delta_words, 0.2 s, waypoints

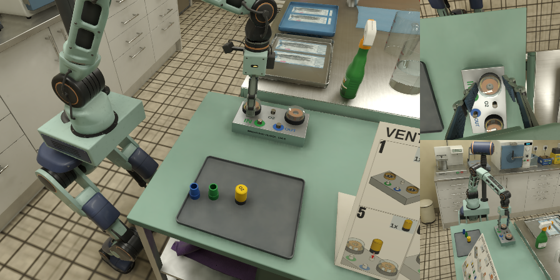R 114 522 708, 0 100 0, 19 0 98, 67. Base. Camera 1452, -2 69 72, 100 3 0

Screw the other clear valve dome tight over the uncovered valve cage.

R right 1 up 1 near 1 ccw 3 close 14 B500499500
